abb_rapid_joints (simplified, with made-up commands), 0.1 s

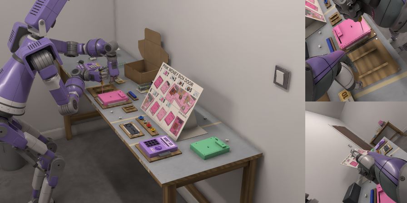R joints 49 1 -58 102 96 104 -25, 503 -56 168, 99 -13 5, -13 -99 10, 0, tips 66 95 80, 23 44 59, 5 42 50, -13 41 47. L joints 95 19 -62 81 63 -101 -32, 531 82 68, -5 57 -82, -8 82 57, 18, tips 15 -24 124, 15 -70 125, 7 -43 74, -10 -40 66. Torso joints 374. Base. Camera -325 -2287 1122, 40 81 -44, 90 -44 0
T_ROB_R: MoveAbsJ [48.6,1.4,-58.4,101.5,95.6,104.1,-24.8], v10, fine, tool0;
T_ROB_R: g_MoveTo 0.0;
T_ROB_R: Set_thumb [66.1,94.5,80.0];
T_ROB_R: Set_index [22.7,43.7,58.9];
T_ROB_R: Set_middle [5.4,42.2,50.4];
T_ROB_R: Set_ring [-12.5,41.4,47.4];
T_ROB_L: MoveAbsJ [94.8,18.6,-62.5,80.6,63.2,-101.1,-31.6], v10, fine, tool0;
T_ROB_L: g_MoveTo 17.7;
T_ROB_L: Set_thumb [14.8,-23.8,124.2];
T_ROB_L: Set_index [15.4,-69.6,125.4];
T_ROB_L: Set_middle [6.5,-43.3,74.4];
T_ROB_L: Set_ring [-9.9,-39.9,66.2];
Set_torso [374.4];
Set_base [0.0,0.0,0.0];

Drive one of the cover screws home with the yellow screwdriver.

T_ROB_R: MoveAbsJ [45.1,15.6,-62.1,117.3,106.9,84.4,-21.3], v800, fine, tool0;
T_ROB_R: Set_thumb [64.7,95.4,79.9];
T_ROB_R: Set_index [23.2,47.9,56.3];
T_ROB_R: Set_middle [5.1,46.6,52.2];
T_ROB_R: Set_ring [-12.6,44.1,46.7];
T_ROB_L: MoveAbsJ [94.6,18.5,-62.6,80.4,63.1,-101.0,-31.7], v10, fine, tool0;
T_ROB_L: g_MoveTo 18.0;
T_ROB_L: Set_thumb [14.7,-23.7,124.2];
T_ROB_L: Set_index [15.4,-68.7,125.4];
T_ROB_L: Set_middle [6.5,-43.4,74.5];
T_ROB_L: Set_ring [-9.9,-40.0,65.5];
Set_torso [375.3];
Set_base [0.1,-0.2,0.0];
